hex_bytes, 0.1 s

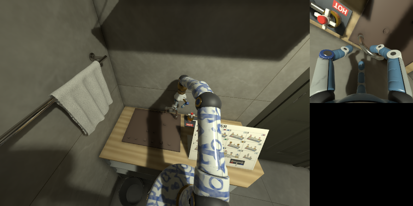R 194 657 620, -1 100 -1, -99 -1 15, 48, tips 0 -32 146, 27 16 146, -28 17 146. Base. Camera 833, 0 71 71, 100 0 0

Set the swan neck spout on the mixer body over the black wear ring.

7FE7FE8D78007FE812B76800800800800800800800800800800800800
